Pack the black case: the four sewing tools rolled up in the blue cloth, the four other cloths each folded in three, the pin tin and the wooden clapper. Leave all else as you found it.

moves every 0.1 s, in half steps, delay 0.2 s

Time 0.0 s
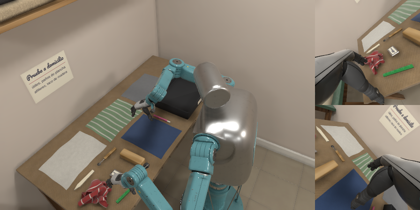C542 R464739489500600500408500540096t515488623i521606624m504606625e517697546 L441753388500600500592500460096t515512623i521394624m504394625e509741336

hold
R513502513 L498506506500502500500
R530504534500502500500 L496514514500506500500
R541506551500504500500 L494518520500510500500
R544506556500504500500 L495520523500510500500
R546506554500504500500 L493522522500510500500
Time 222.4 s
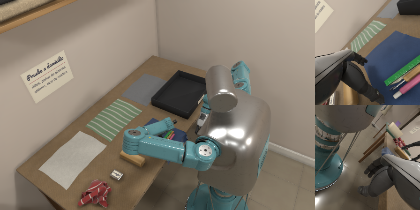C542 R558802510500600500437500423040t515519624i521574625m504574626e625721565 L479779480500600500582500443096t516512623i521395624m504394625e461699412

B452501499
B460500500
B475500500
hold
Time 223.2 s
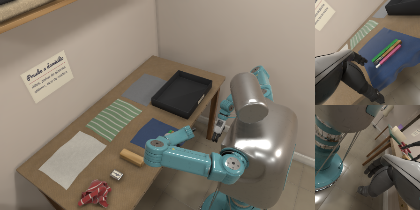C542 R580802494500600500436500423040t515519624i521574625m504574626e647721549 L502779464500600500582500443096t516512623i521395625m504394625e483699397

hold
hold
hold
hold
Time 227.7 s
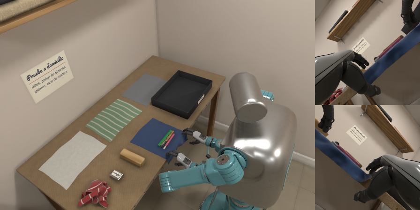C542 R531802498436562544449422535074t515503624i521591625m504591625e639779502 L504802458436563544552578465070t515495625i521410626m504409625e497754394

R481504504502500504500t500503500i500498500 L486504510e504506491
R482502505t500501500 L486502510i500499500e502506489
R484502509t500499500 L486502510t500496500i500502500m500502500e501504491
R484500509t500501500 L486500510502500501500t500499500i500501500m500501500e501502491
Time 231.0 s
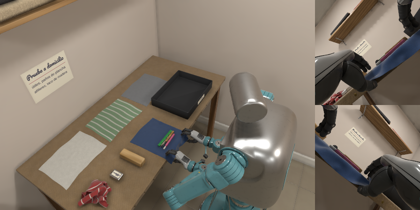C542 R528799497434560546451420534038t516521624i521573625m504574625e636780501 L502799460434560545549580466036t516478624i521428625m505425625e502762379

R504496498498500499500t499500500m500499500e501498506 L504496498499500497500t500497500i500503500
R505496496497500498500i500499500m500499500e501498506 L504496498497500498500i500503500m500505500e502502489
R505496496t500503500i500497500 L505496496t500496500i500504500m500504500
R505496496499500497500t500502500m500498500 L503496495498500499500t499496500i500504500m500504500
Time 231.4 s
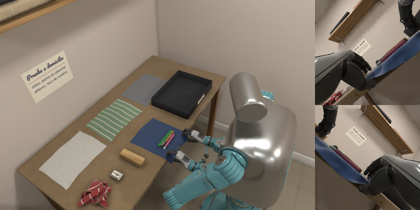C542 R528799497435562545449421535031t515524624i521570625m504571625e636779502 L503799460435562545551579465028t516474624i521432625m504430625e502762379

R504498498t500504500i500495500m500496500 L504498498i500505500m500504500
R504498498498500499500t500504500i500495500m500495500 L504498498499500497500t500496500m500504500
R504498498498500499500i500495500m500491500 L505498496t500496500i500504500m500505500
R504496498t500504500i500495500m500495500 L503498495t500496500i500503500m500505500
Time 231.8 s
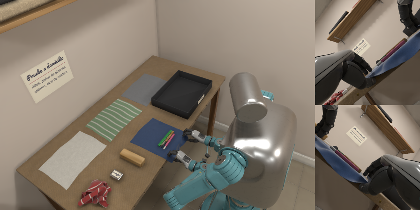C542 R529798496436563544448422536024t515527624i521565625m504568625e637779502 L504798459436563544552578464019t515470624i521437625m504435625e503762377

R504498498t500503500i500495500m500495500 L504498498t500496500i500505500m500505500
R504498498t500503500i500495500m500495500 L504498498498500499500t500498500i500502500m500501500
R504498498498500499500t500504500i500494500 Lt500496499i500503499m500501500
Ri500494500m500495500 L503500499t500498500i500503500m500502500
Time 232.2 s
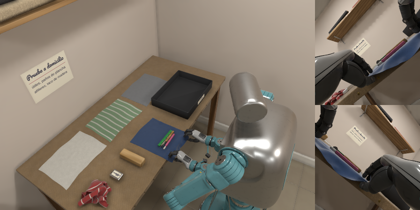C542 R530798495436564544448423536013t515532624i521559626m504561625e638779502 L505798458436564544552577464009t515465624i521442626m505441625e503762377

Rt500504500i500494500m500495500 Lt500496500i500504500m500505500
R500500500t500504500i500494499m500495500 Li500504500
Rt500504500i500493498m500495500 Lt500496500i500505500m500505500
Rt499504500m500495500 Lt500496500i500505500m500505500
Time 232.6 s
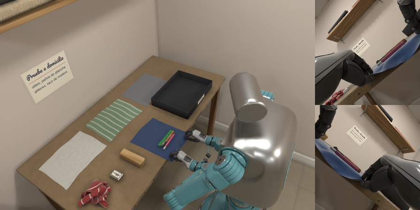C542 R531798495437564543447423537002t516536624i521552626m504554625e638779502 L505798458437564543553577463002t515462624i521446625m505444625e503763377

Rt500505500m500495500 Lt500496500i500506499m500505500
Rt500506500m500496500 Lt500494500i500506498m500505500
Rt500505499i499499500m500499499 Lt500493499
Rt501509497i499495498m500497498 Lt500493498i499506498m500502499
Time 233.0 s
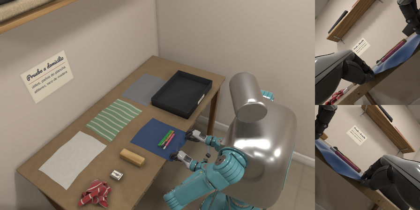C542 R531798495437564543447423537000t515537625i522550625m504549626e638779502 L505798458437564543553577463000t515461625i521448626m505450626e503763377

Rt501514495i498491496m500495497 Lt501487495i499510496m500504497
Rt502517494i498489496m500494497 Lt501483493i498513495m500505496
Lm500505497
hold
hold
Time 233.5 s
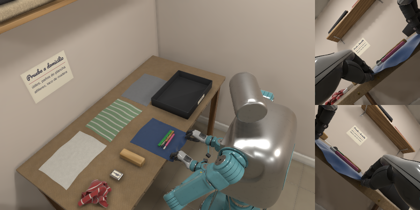C542 R531798495437564543447423537000t514539625i520550626m504548625e638779502 L505798458437564543553577464000t514460625i521450626m504451625e503763377

hold
hold
Lt503482494
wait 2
R499492502498500496500 L497490501498500496500
R498482503496500492500 L494480501496500492500
R495474504493500488500 L494474501493500488500
R494470506492500487500 L493470503492500487500
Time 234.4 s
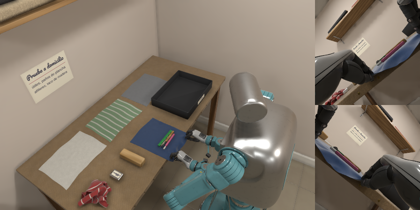C542 R531797495437565543447424537000t514538625i520550625m503548625e638779502 L505797458437565543554576463000t513461625i520451625m504451625e502762376

R493470507490500486500 L491470503490500486500
R493470507489500483500 L489470505489500483500
R490472508488500482500 L488472507488500482500e479476503
R488472511488500482500 L486474507488500482500e478474504
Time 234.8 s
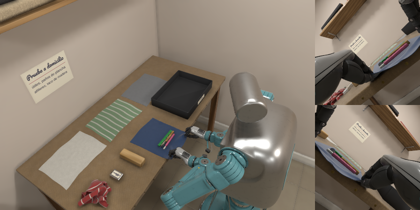C542 R530791496444573539440431541000t514538625i520550625m503548625e637779502 L504791459444573539560568459000t513461625i520451625m504451625e499759375

R484474513487500480500 L482474509486500481500e478472504
R481476514486500478500 L480474513486500478500e479472506
R478478514486502478500 L477476513486500478500e478472507
R479478517484502477500 L477480513486500478500e480472508
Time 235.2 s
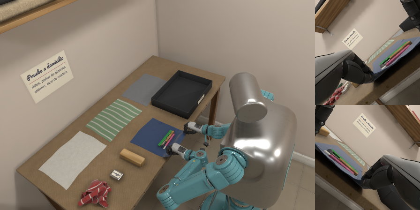C542 R528786498454583532432444547000t514538625i520550625m503548625e630779504 L501786460454583531568556453000t513461625i520451625m504451625e495754376

R476482518484500477500 L476482515484500477500e482470509
R473484518483500475500 L472484517483500475500e482470512
R472488520483500475500 L471488519483500475500e483470515
R470488521482500473500 L468490519482500473500
